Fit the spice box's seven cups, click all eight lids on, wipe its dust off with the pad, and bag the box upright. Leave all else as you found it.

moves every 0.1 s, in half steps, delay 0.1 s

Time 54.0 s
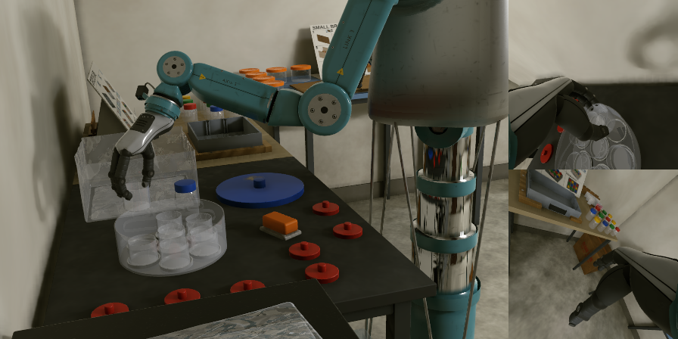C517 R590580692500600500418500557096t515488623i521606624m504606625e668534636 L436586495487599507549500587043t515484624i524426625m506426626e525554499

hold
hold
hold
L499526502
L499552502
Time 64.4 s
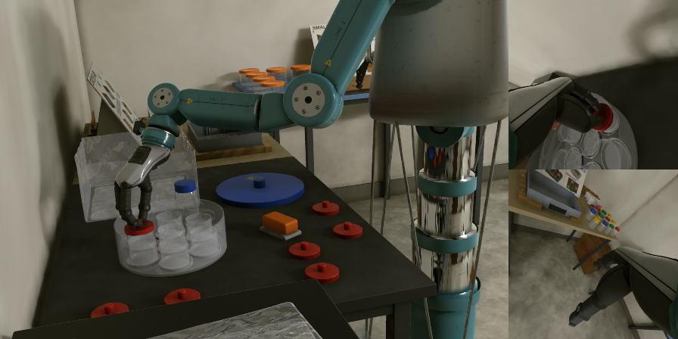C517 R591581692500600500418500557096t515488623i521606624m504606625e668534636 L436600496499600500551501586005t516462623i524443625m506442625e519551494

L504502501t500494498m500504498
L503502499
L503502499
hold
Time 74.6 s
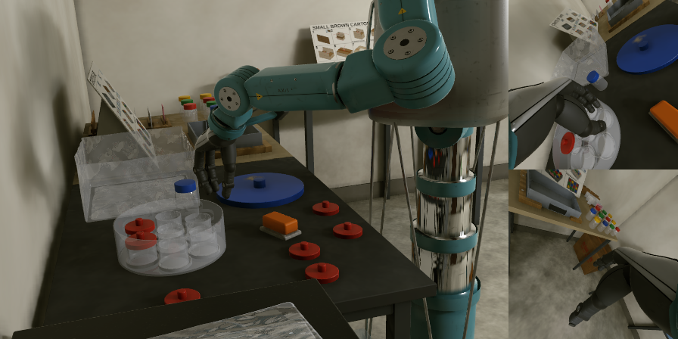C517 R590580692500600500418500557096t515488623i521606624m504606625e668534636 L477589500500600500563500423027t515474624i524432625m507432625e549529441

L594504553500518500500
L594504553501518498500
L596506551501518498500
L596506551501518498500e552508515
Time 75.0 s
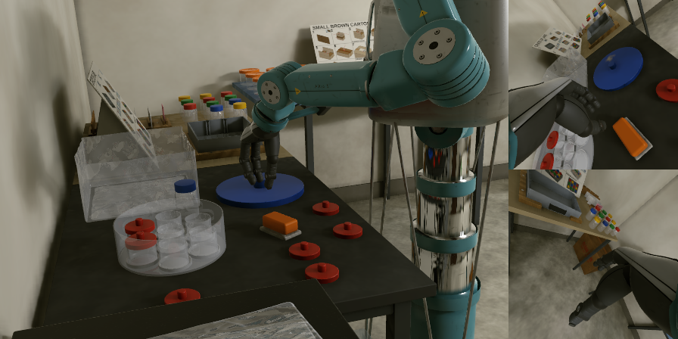C517 R590580692500600500418500557096t515488623i521606624m504606625e668534636 L497590511500600500553500415027t515474624i524432625m507432625e560530441

L594508553501518498500
L593512552500516500500
L583520545500516500500
L567528537501514498500
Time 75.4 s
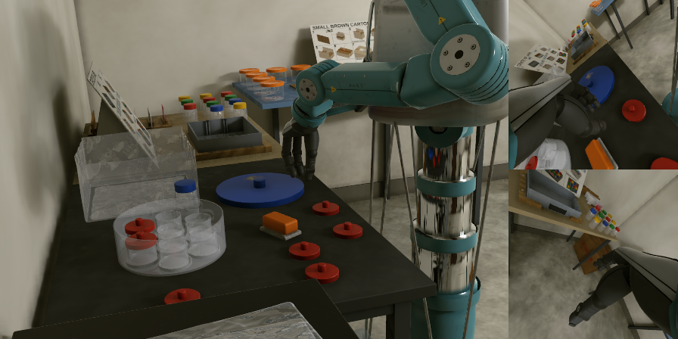C517 R590580692500600500418500557096t515488623i521606624m504606625e668534636 L520592523499600500540500408027t515474624i524432625m507432625e574532446

L541534522501510498500
L518534509
L505522503
hold
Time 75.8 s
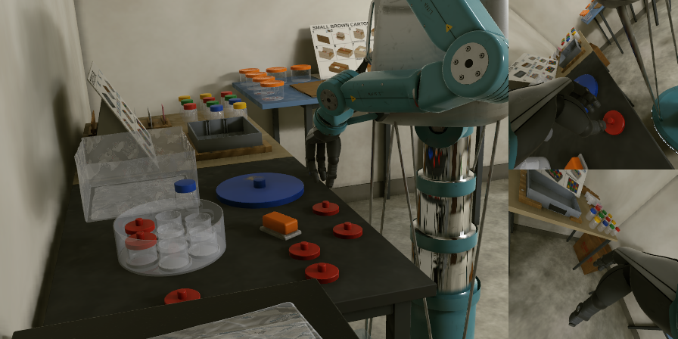C517 R590580692500600500418500557096t515488623i521606624m504606625e668534636 L527598527500600500535500406027t515474624i524432625m507432625e576533448

hold
hold
L498530499t500494500i500505500m500505500
L499558497500502500500
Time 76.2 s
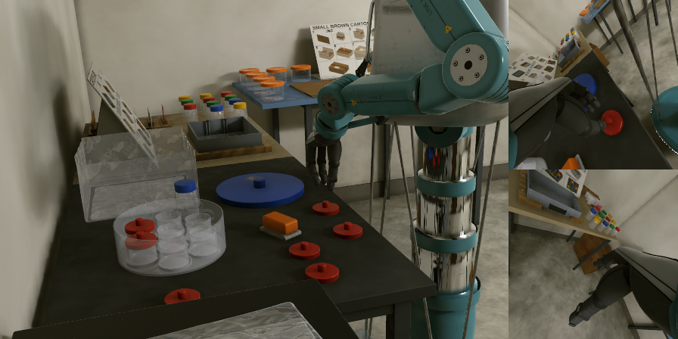C517 R590580692500600500418500557096t515488623i521606624m504606625e668534636 L527600527500600500535500406027t515474624i524432625m507432625e576534448

L499556497i500505500m500505500
L500538500t500495500i500505500m500506500
L500520500t500496500i500505500m500505500
Lt500496500i500505500m500506500
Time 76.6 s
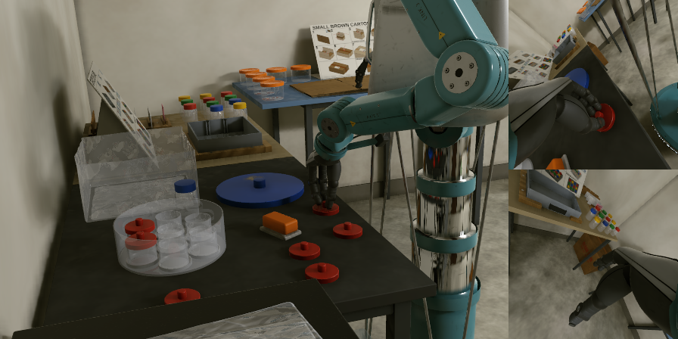C517 R590580692500600500418500557096t515488623i521606624m504606625e668534636 L527610527500600500534500406014t515468625i524439625m507439626e573536450

Lt500495500i500505500m500506500
Lt500494500i500506500m500506500
Lt500493499i500501499m500501499
Lt500495499i499502499m500502499
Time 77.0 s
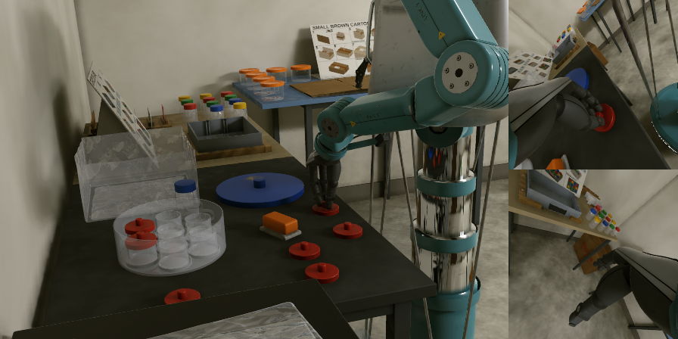C517 R590580692500600500418500557096t515488623i521606624m504606625e668534636 L527609527500600500534500406006t515466626i525444626m507444626e573536450

L501506498t501493498i499504499m499504498
L500502500500498500500t501490496i499507498m499507497
L496486499500496500500t501488496m499507497
L488466497500492500500i498506498e518496502
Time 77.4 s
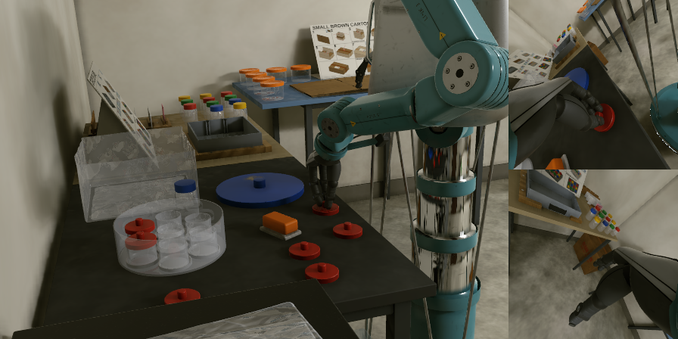C517 R590580692500600500418500557096t515488623i521606624m504606625e668534636 L527609527500600500535500406005t515465625i525445625m506445625e574536450

L466452490500482500500
L443450484500472500500
L422458480500466500500
L407466477500464500500
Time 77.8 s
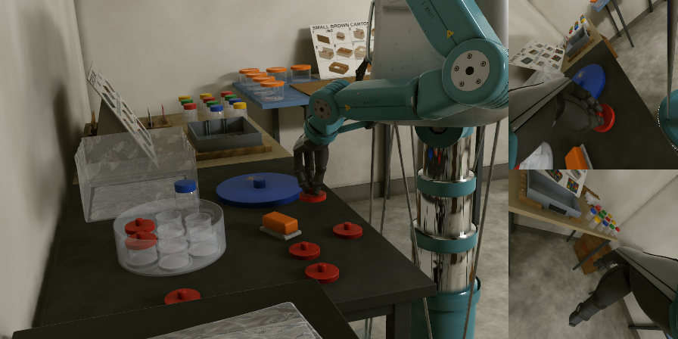C517 R590580692500600500418500557096t515488623i521606624m504606625e668534636 L516599524500600500551500414005t515465625i524444626m506445625e576537452

L404470475500462500500
L404474475499462502500
L404474475499464502500
L401474475499464502500
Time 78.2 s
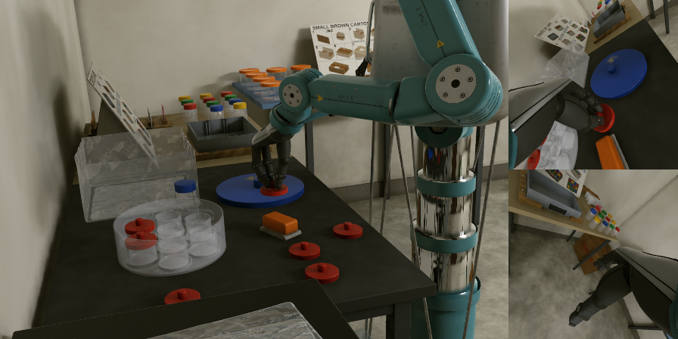C517 R590580692500600500418500557096t515488623i521606624m504606625e668534636 L495593519500600500573500431005t515465625i524444626m506445625e569544458

L402476474500464500500
L404478475500462500500
L402480474499462502500
L401482475499464502500
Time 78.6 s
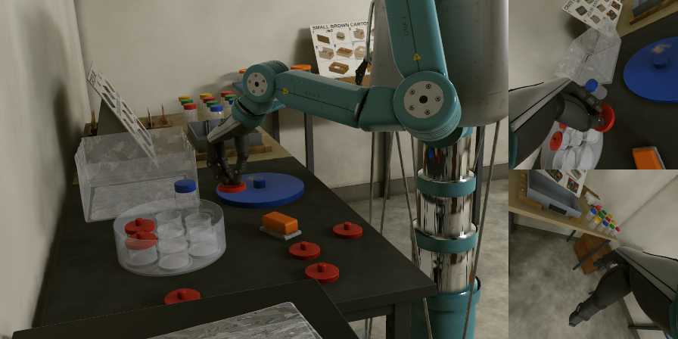C517 R590580692500600500418500557096t515488623i521606624m504606625e668534636 L474588513501600500589500454005t515465625i524444626m506445625e556550465

L401486475499464502500
L404490475499464502500
L415502477499468502500
L428512481499472502500
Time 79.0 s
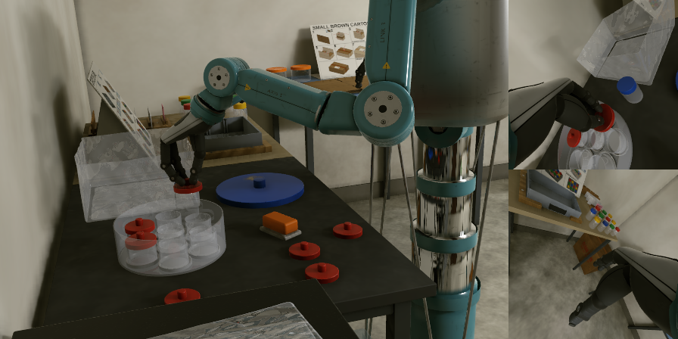C517 R590580692500600500418500557096t515488623i521606624m504606625e668534636 L456586508500600500597500475005t515465625i524444626m506445625e545553471

L454522489499480502500
L479526496500488500500
L496520499
hold
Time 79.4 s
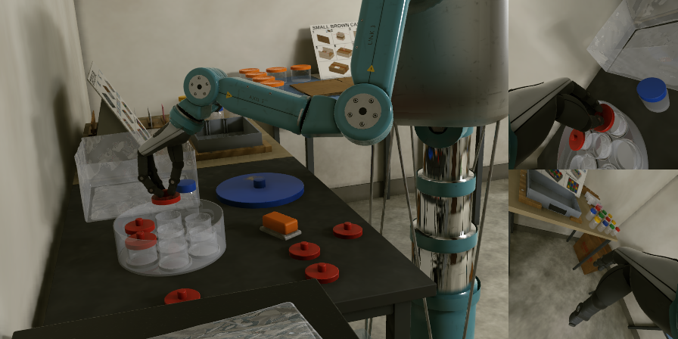C517 R590580692500600500418500557096t515488623i521606624m504606625e668534636 L448591506501600500599499488005t515465625i524444626m506445625e538554477

hold
hold
L501514498
L501530498
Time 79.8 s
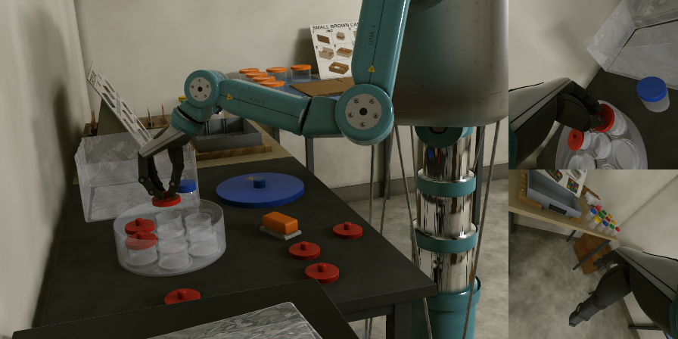C517 R590580692500600500418500557096t515488623i521606624m504606625e668534636 L448592506500600500599500488005t515465625i524444626m506445625e539554477

L500536500
L500534500
L502528501
L502522501t500489497m500505499
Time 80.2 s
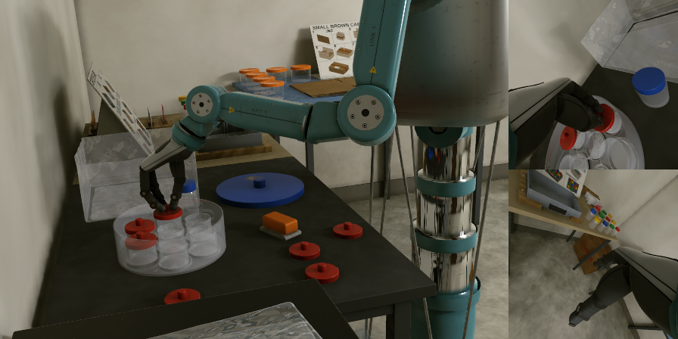C517 R590580692500600500418500557096t515488623i521606624m504606625e668534636 L448599506500600500599500488005t515465625i524444626m506445625e540555478

L500520500
L500526500500502500500
L502530501
L503534499t501487496m500504497
